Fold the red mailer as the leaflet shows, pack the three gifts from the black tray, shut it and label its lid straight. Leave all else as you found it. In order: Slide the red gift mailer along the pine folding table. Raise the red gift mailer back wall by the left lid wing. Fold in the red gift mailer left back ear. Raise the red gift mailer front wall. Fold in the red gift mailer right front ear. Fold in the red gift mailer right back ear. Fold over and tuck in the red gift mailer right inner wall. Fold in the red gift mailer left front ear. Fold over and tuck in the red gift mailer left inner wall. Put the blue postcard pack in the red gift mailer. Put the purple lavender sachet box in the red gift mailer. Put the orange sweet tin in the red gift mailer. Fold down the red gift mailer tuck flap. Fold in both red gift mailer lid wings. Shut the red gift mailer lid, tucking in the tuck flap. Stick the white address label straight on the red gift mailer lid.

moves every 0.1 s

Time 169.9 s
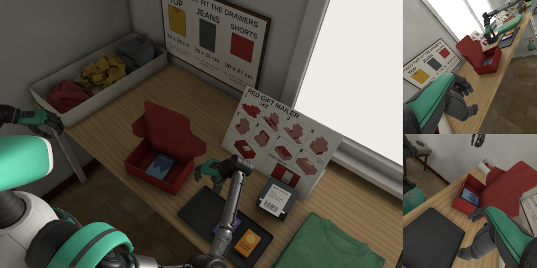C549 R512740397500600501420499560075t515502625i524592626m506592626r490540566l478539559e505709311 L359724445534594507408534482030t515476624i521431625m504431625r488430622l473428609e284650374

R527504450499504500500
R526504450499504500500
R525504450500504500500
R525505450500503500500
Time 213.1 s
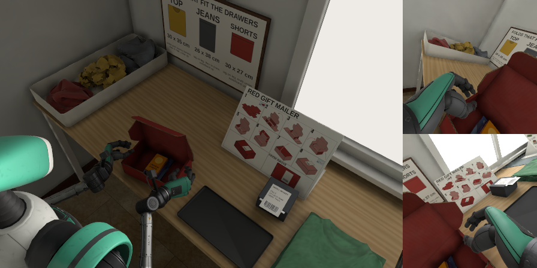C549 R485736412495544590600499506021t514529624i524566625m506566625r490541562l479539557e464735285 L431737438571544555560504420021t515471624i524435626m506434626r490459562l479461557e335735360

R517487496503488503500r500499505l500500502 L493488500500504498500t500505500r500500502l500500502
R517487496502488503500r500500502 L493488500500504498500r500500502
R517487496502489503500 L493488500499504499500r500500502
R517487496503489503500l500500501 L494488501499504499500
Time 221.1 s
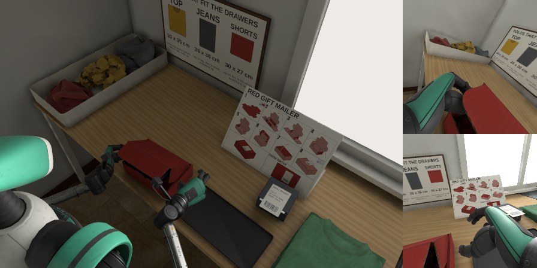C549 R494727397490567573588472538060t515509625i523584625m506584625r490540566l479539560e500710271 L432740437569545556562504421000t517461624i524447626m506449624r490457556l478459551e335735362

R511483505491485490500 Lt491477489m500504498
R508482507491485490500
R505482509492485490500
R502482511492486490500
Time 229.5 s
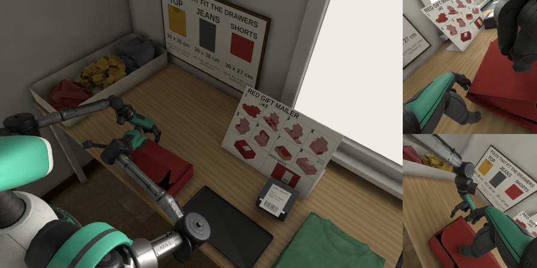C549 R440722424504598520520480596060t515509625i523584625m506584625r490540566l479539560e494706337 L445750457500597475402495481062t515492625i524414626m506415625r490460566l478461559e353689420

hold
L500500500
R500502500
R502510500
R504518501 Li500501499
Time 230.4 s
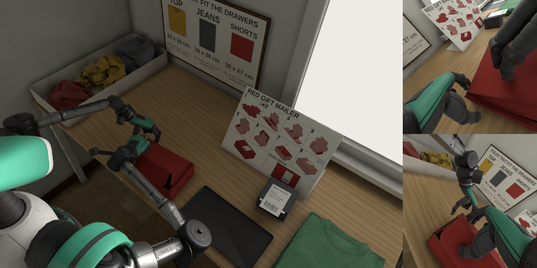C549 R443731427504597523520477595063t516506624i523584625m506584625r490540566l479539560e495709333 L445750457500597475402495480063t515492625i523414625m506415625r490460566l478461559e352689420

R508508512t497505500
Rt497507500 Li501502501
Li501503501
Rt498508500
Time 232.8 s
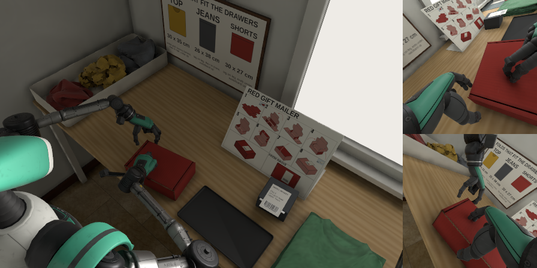C549 R448747417504597522516478596079t515500625i523592626m506595626r490540566l479539560e500713319 L445749457500597475402495481062t515492624i524415625m506415625r490460566l478461559e352689420

R500466500m500496500e505488510 L493467515500496500500
R499454501i500502500m500500499e506485514 L484456516
R499456500e505486514 L477458511
R499473500m500502500 L481473506
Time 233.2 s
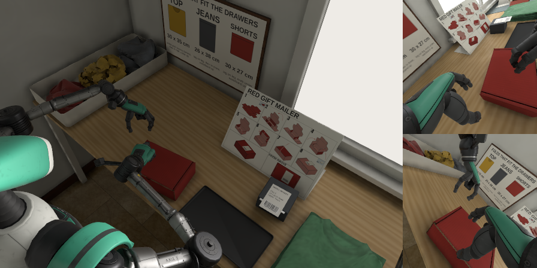C549 R448730417504597522516478596079t515500625i524594626m506593625r490540566l479539560e502708323 L438733463501597476403495477062t515492624i524415625m506415625r490460566l478461559e347683422

R500489500 L492489502
hold
hold
hold
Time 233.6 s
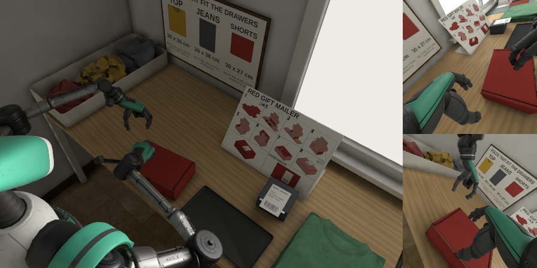C549 R448729417504597522516478596080t515500625i524594626m506594625r490540566l479539560e502707324 L437732463500597475403495477062t515492624i524415625m506415625r490460566l478461559e345682422

hold
Rt500499500i500501500m500499500
Rt500497500i498504500m499486497
Rt500493499i495508499m499462482
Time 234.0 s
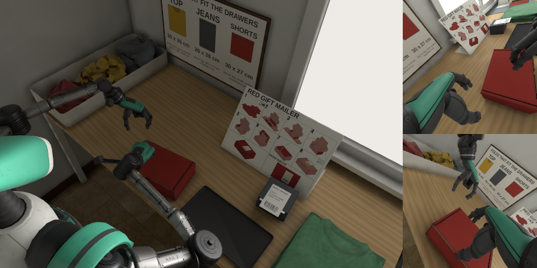C549 R448729417504597522516478596078t515497625i522597626m506584623r490540566l479539560e502707324 L437732463500597475403495477062t515492624i524415625m506415625r490460566l478461559e345682422

Rt500491499i493509498m500456463
Rt500492499i494507498m501470458
Rt500495499m501487473
hold
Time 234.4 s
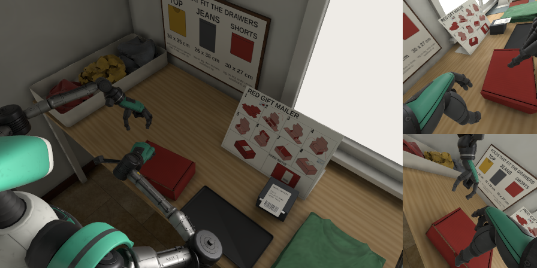C549 R448729417504597522516478596072t515488623i515606624m506544580r490540566l479539560e502707324 L437732463500597475403495477062t515492624i524415625m506415625r490460566l478461559e345682422

Rm500498494
hold
R502500499500501499500t500503501i499492502 L501499498t500497500i500503500m500503500
R515499493501503498500t500508502i500486502 L504496488503503499500t500492500i500508500m500509500
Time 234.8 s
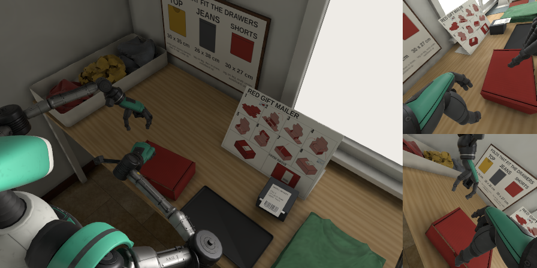C549 R449729417505597522517478596068t515489623i515601625m506543575r490540566l479539560e502707324 L437732462501597475403495478059t515491625i524417625m506416626r490460566l478461559e345682422

R529497485503505496500t500511501i500484501 L507492477507506498500t500499500i500501500m500501500
R538497480504506494500t500512501i500489500 L509490469509508498500t500492499i500503500m500503499r500500499l501500499
R538497480504507494500t500510500i500490500 L509489468509508498500t500499500i500503500m500503500r500500501l501500500
R538498481503507494500t500510500i500488500e516487470 L509489469509508498500t500496500i500505500m500505500r500500501
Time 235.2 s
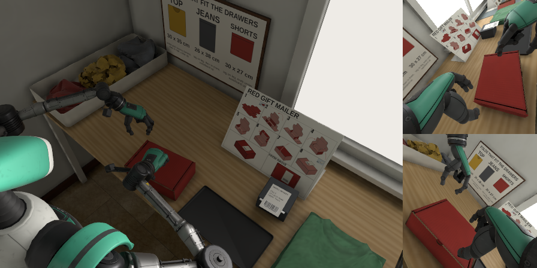C549 R464728409514595527524471593045t515504625i515584626m506543575r490540566l479539560e508705313 L441728451501599488401500488048t515485624i524422625m506422625r490460566l479461559e340682421

R538497482503506494500t500510500i500489500 L508490470509508497500t500496500i500505500m500505500l500500501
R537497482503506493500t500509500i500489500 L509490470509508497500t500491499m500503499r500500499l500500499
R537498481504507494500t500509500i500495500 L508491471508508498500t500499500m500502500r500500499l500501500e495496500
R538497481504507494500t500509500i500494500 L506493481505505499500t500497500i500503500m500503500l500501500e498495501
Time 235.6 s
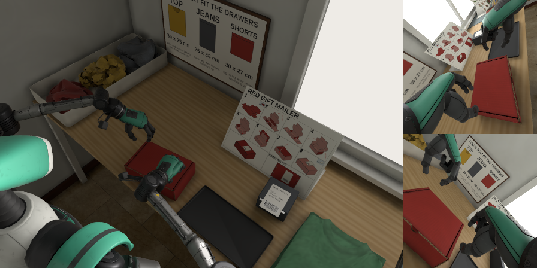C549 R480727402524592530529464589027t515515625i515573626m506543575r490540566l479539560e514699301 L445724440504600500400504499039t515480624i524426625m506426625r490460565l479461559e337680421

R538498480503506494500t500509500i500496500 Lt500502501i499500500m500500501r500500501l500500501
R537498481503506494500t500501499i500496499 Lt500501500i500499500m500499500
R537499482504507494500t501509498i501489497m500500498r500500499l500500499 Li500499500
R537500482504507494500t500505500i500499500m500501500r500501500l500501500
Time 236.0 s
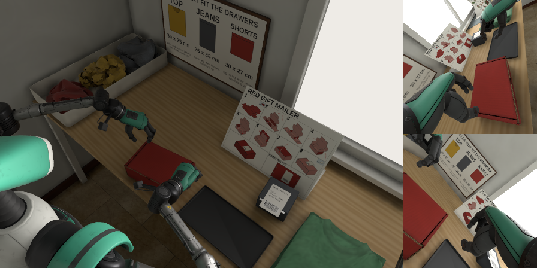C549 R496726395534588532534457584015t515524624i516564624m506543574r490540566l479539559e517691288 L445724439504600500400504499040t515481624i524426625m506426625r490460566l479461560e337680421

R538501481503507493500t500507499i500495499m500500499r500500499
R538502481503506493500t499499500i499505501m500500501r500500501l500500501
R538503481504506494500t499499501
R538504482504507494500t500498501
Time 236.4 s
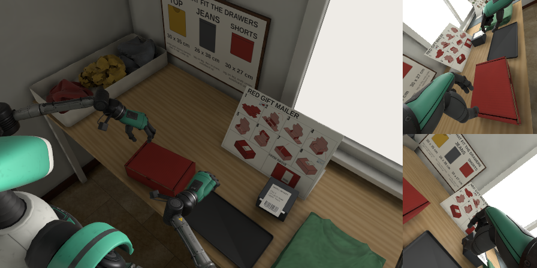C549 R512727387545583533537449578016t515525624i515568625m506543574r490540566l479539560e517683277 L445724439504600500400504499040t515481624i524426625m506425625r490460566l479461560e337680421

R537504482504507494500
R537504482503507494500
R538504481503506494500
R538505482504506494500
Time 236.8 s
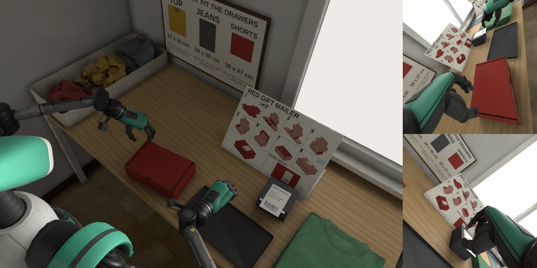C549 R528728380555577533539442572016t515525625i515568625m506543574r490540566l479539560e517676271 L445724439504600500400504499040t515481624i524426625m506425625r490460566l479461560e337680421

R537505482504507494500
R537504482504507494500
R538504481503507494500
R538505482503507494500
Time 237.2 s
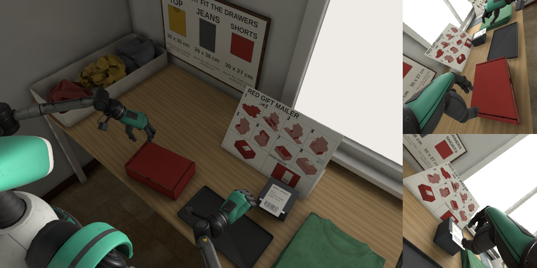C549 R544730373564571531541435564016t515525625i515568625m506543574r490540566l479539560e516672268 L445724439504600500400504499040t515481624i524426625m506425625r490460566l479461560e337680421

R537505482503507494500
R537505482504506494500
R535504483504506494500
R522502489
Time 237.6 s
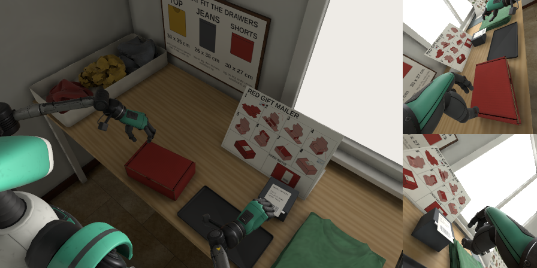C549 R559731366572563529540429557016t515525625i515568625m506543574r490540566l479539560e516671267 L445724439504600500400504499040t515481624i524426625m506425625r490460566l479461560e337680421

R508501495
hold
hold
R500512505505501496500t500502500i500498500
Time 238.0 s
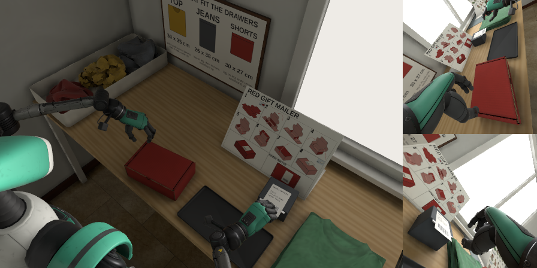C549 R560732366572563529540428557016t515525625i515568625m506543574r490540566l479539560e516671267 L445724439504600500400504499040t515481624i524426625m506425625r490460566l479461560e337680421

R500526510511502492500t500505499r500500499l500500499e501538517
R499535512514501490500t501510498i501492499m500500498r500500498l500500498
R499531513514501489500t500503500i500497500m500501500r499500500l501500500
R501525513510501492500t500501501i500497501m500500501r500500501l500500501
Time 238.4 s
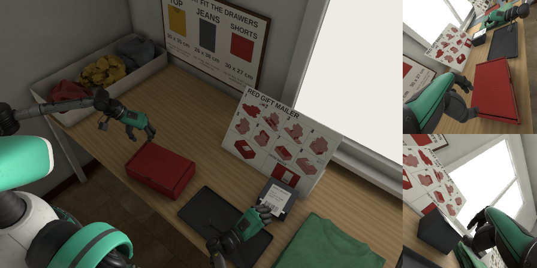C549 R560744371580546538530414541007t516531624i516563625m506544574r490540565l479539559e515688275 L445724439504600500400504499040t515481624i524426625m506425625r490460566l479461560e337680421

R506515515t500501500i500498500m500500501r500500501l500500501
R510507516502500498500t499500500i500499500
R511503515
R507501510
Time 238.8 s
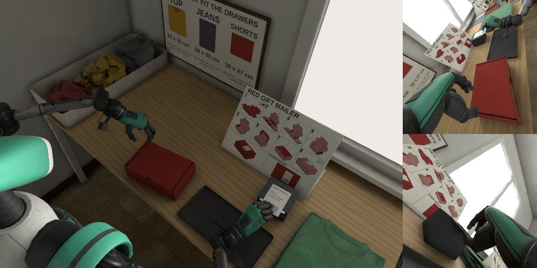C549 R564747377582542539527412538007t515531624i516562625m506544574r490540566l478539560e513697281 L445724439504600500400504499040t515481624i524426625m506425625r490460566l479461560e337680421

hold
hold
R500499500t500502500i500498500
Rt500504500i500496500
R500500500i500495500
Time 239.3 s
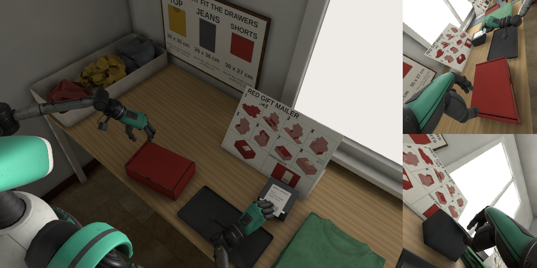C549 R564747378582543539528412538004t515533624i516561625m506543574r490540566l478539560e513697282 L445724439504600500400504499040t515481624i524426625m506425625r490460566l479461560e337680421

Rt500504500i500495500
Rt500504500i500495500
Rt500504500i500495500
Rt500504500i501495500
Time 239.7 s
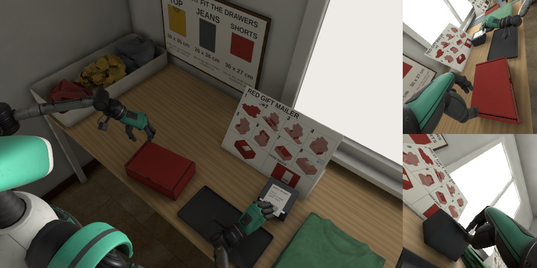C549 R564747378582543539528412538000t515538624i516555626m506543574r490540566l478539560e513697282 L445724439504600500400504499040t515481624i524426625m506425625r490460566l479461560e337680421

Rt500504500i500497500
Rt501503499i501495498
Rt501509496i502488495m500500497r500501498l500500498
Rt502515494i503482492r500500497l501500497
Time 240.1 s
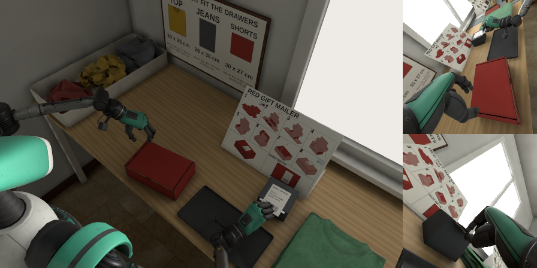C549 R564747378582542539527412538000t515539624i516554626m506544574r490540566l478539559e513697282 L445724439504600500400504499040t515481624i524426625m506425625r490460566l479461560e337680421

Rt502516494m500500497r500500497
R500499500m500500497r500500497l501501497
R499494499m500500497r500500497
R497487497501500500500t501513495m500500497r500500497l500500498
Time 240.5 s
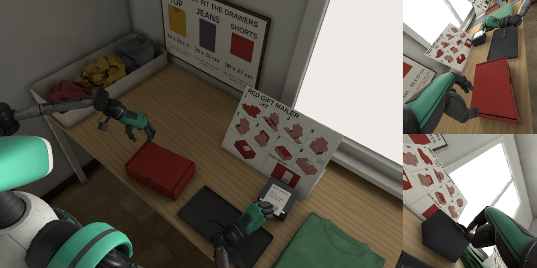C549 R565745378582542539528412538000t515541623i517553625m506544569r490540562l479540555e513696282 L445724439504600500400504499040t515481624i524426625m506425625r490460566l479461560e337680421

R493478492505500497500i503483493m500500497r500500497l500500498
R490471487510500492500m500500497l500500498
R490467486513500490500t502512495m500500497r500501497l500501498 L499499499
R491470487513500490500
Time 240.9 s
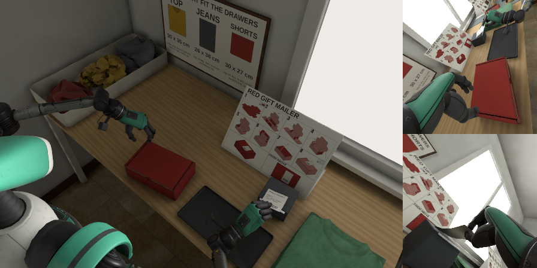C549 R561735374584531544520406528000t515542623i518551625m506544566r490540558l479540553e514693278 L445724439504600500400504499040t515481624i524426625m506425625r490460566l479461560e337680421

R495480492509500493500m500501498l500501498
Rm500501498r499501499
Rt502510496i501487494l500501499
Rt501507497i500490495r500501499
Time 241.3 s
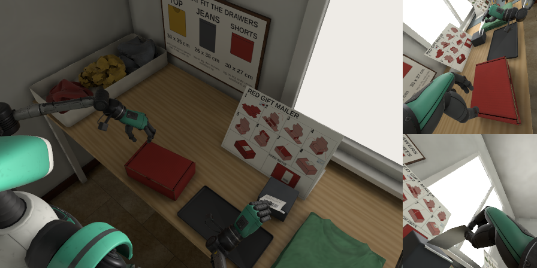C549 R560729372586522546515403520000t515542623i518551625m506545563r490542557l478541551e514692277 L445724439504600500400504499040t515481624i524426625m506425625r490460566l479461560e337680421

R497497501i500490496r500502499
R482487504t502508497
R465477509500499500500
R454480516500498500500e501500504
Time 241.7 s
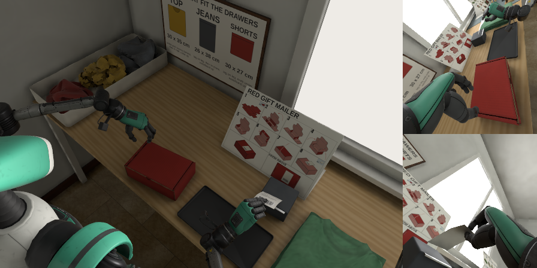C549 R553725373586523546515403520000t515541623i517551625m506545563r490543556l478542551e514691276 L445724439504600500400504499040t515481624i524426625m506425625r490460566l479461560e337680421

R451489522t503510497i502489495
R450497527501498499500t503512496i503487494
R450500527t503510496i502489495
R451500527500498500500t502508497i501490496
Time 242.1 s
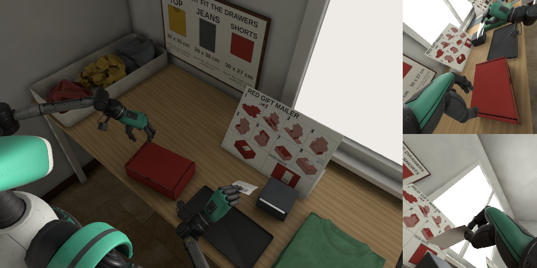C549 R533722383585522548514403520000t516541623i519551625m506545563r490543556l478542551e512699282 L445724439504600500400504499040t515481624i524426625m506425625r490460566l479461560e337680421

R450499527500498500500t501503499i499494498e490525525
R450498527500498500500
R450499527500498500500t502504499
R450500527500498500500r500500501
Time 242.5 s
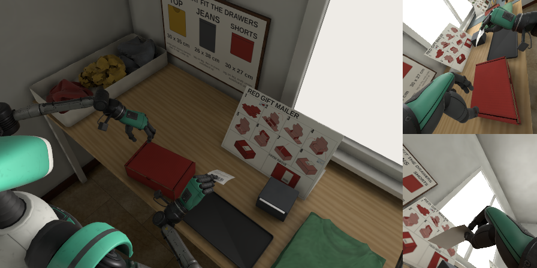C549 R512722394584522550514403521000t515540623i517551625m506545563r490543556l478542551e506710293 L445724439504600500400504499040t515481624i524426625m506425625r490460566l479461560e337680421

R450499527500498500500
R450499527500498500500e478521533
R450499526500498500500
R450499526500497500500
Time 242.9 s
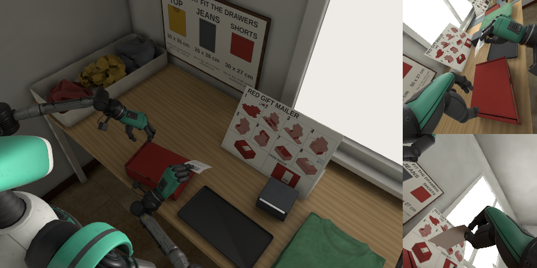C549 R491722405583522552513403521000t515540623i517551625m506545563r490543557l478542551e497719306 L445724439504600500400504499040t515481624i524426625m506425625r490460566l479461560e337679421

R450499527
R451499527500498500500e469513534
R451499526500498500500e468509534
R452502525500498500500t502507498i501493497e466507531
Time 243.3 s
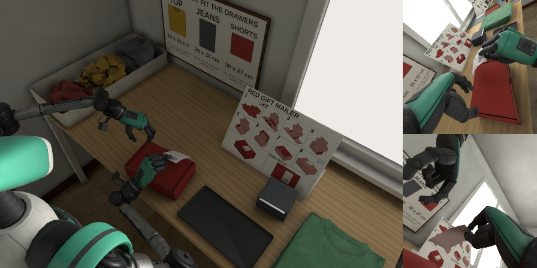C549 R471722416581522554512403521000t515540623i517551625m506545563r490543557l478542551e483725320 L445724439504600500400504499040t515481624i524426625m506425625r490460566l479461560e337680421

R456506523500498500500t503508497i502491496r500500499e466505527
R471515515t503510497i502489496
R487522505499499501500t503511496i502488495 L503501499
R496525496497499502500t503513495i502486494 L516508497
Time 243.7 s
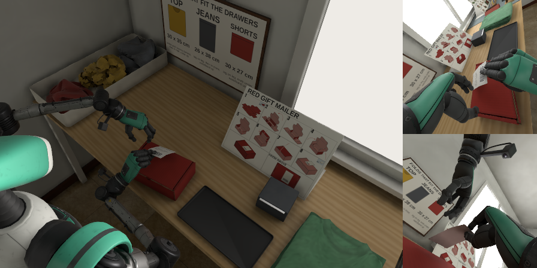C549 R458727422581522555512403522000t516541623i517551625m506545563r490543556l478542551e472727327 L445724439504600500400504499040t515481624i524426625m506425625r490460566l479461560e338680421

R497522492495499504500i502485493 L531516495
R496519491493499505500t503508497i502491496 L539521494
R496517492492500505500t502504499i501495498 L538519495
R496516493492500505500 L524512497501499499500
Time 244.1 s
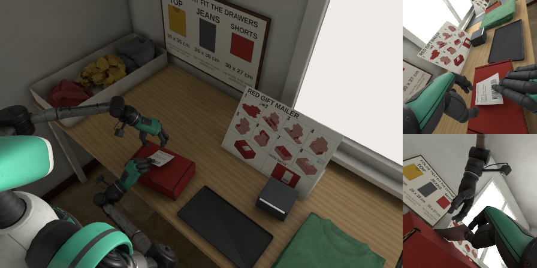C549 R456736419579531553517406530000t516541623i517551625m506545563r490543556l478542551e471729324 L459731437503600500400503500040t515481624i524426625m506425625r490460566l479461560e351683422

R497514495492500504500 L509504499
R498508497495500503500
hold
hold
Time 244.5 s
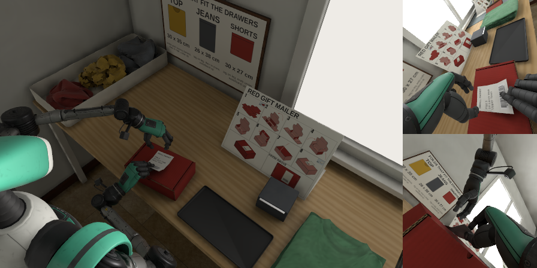C549 R455740417577539550521409537000t516540623i517552625m506545563r490543556l478542551e470730322 L461732437504600501400504499040t515481624i524426625m506425625r490460566l479461560e353684422

hold
L506515494
L511529489
L509531490
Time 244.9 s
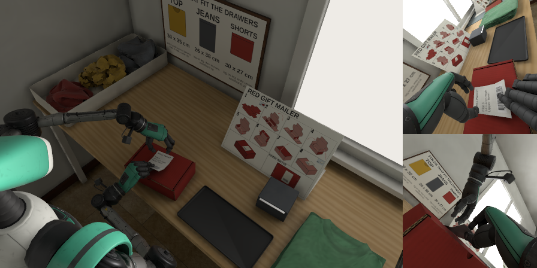C549 R455740418577539550521409537000t516540623i517552625m506545563r490543556l478542551e470730322 L463738435504600500400504499040t515481624i524426625m506425625r490460566l479461560e355687421

L505520496e505505498
L501515499500500500500
L500513500
L499510500
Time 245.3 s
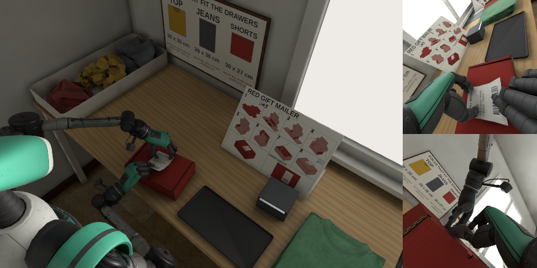C549 R455740418577539550521409537000t516540624i517552625m506545563r490543556l478542551e470730322 L465745434504600501400504499040t514480624i524426625m506425625r490460566l479461560e357689420

hold
Lt501501501
hold
Rt501504499i500496499m500500501
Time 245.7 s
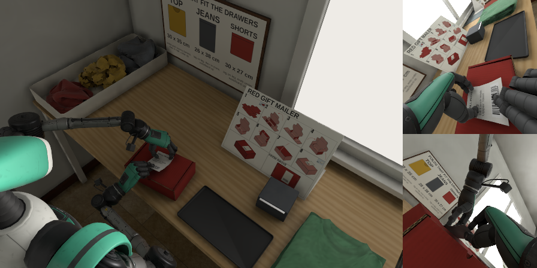C549 R455740417577538550521409537000t516540624i517551625m506545563r490543556l478542551e470730322 L465745434504600501400504499039t514480624i524426625m506425625r490460566l479461560e357689420

Rt500501500i500499500m500500501
Rt500499500i500501500m500500499 Lt502502501
Rt500498500m500500499 Lm500501501
Rt500498500i500502500
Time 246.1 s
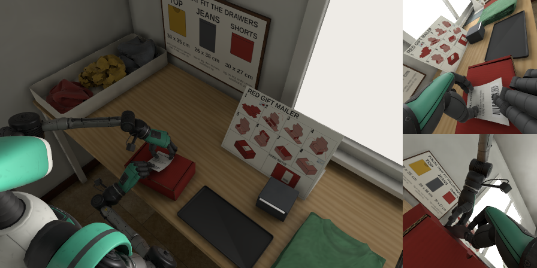C549 R455740417577538550521409537000t516539624i517552625m506545563r490543556l478542551e470730322 L465745434504600501400504499039t514480624i524426625m506425625r490460566l479461560e357689420

Rt500497500i500503500
Rt500495500i499507500m500500502r500499501l500499501 Lt502502501
Rt500493500i499507500r500500503
Rt500493500m500499507r500499504l501498505
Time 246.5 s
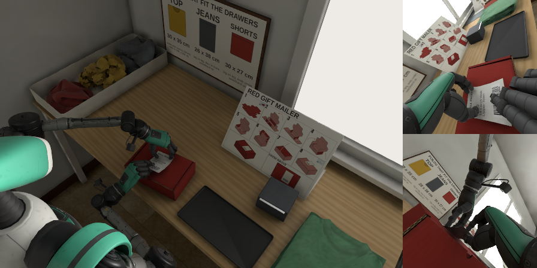C549 R455740417577538550521409537003t515534624i516558625m506545564r490543557l478541552e470730322 L465744434504600501400504499039t514480625i524426625m506426626r490460566l479461560e357689420

Rm500499504r500499503l501499503 Lm500499500
R500500500t499497500m500498505r500497504l501499505 Lt503502501
R497500496m500499504r500498504l500499504
R494500492r500498503
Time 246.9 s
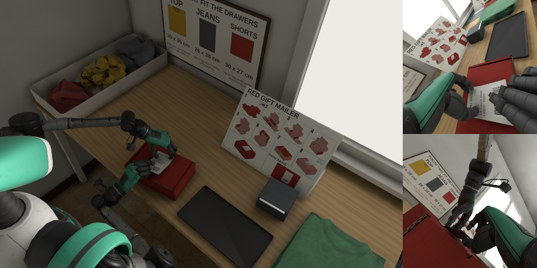C549 R455740417577538550521409537008t516528624i516561625m507542571r490540563l479539557e470730322 L465744434504600501400504499040t515480625i524426625m506426626r490460566l479461560e357688420

R492499489t499501500i500501500m500500502r500500502l500500502 Lt502503500
R492498487t497501500m500501502r500500502
R490497484t496502500 Lt498502500
R488496481t495502500 Lt497501500
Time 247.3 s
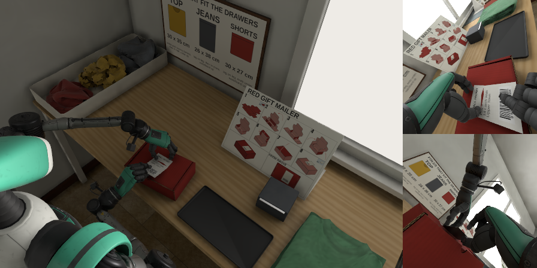C549 R452740412577538551521409537009t519528625i516562625m507543573r490540565l478539559e470731319 L465745434503600500400503499042t519482625i524426625m506425626r490460566l479461560e357689420

R486493479t494503500 Lt496500500
R489492476t493498499i499504500e495507481 L498509501t494498500
R505491472t492491499i499510500e502508466 L495509496t494498500
R524490469t492487498i499512500e516503460 L492509491t492496500
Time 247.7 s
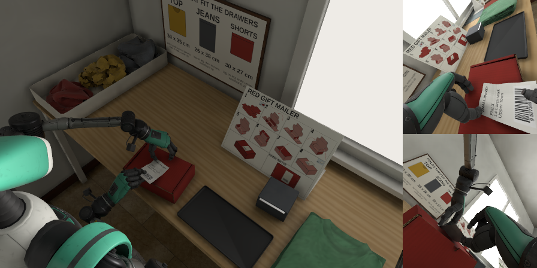C549 R450737404577539551521409537014t518526625i515566625m507544574r490540566l478539559e469733311 L465744433503600500400503499044t521484625i524426625m506425626r490460566l479461560e357688420

R536489468t491488498e530495463 L491509489t490496500
R541490472500501499500t497491498e535488468 L491508487t494497500
R543492477e535484471 L491508487t499500500
R544493481t501498500e534481473 L490508486t503503501
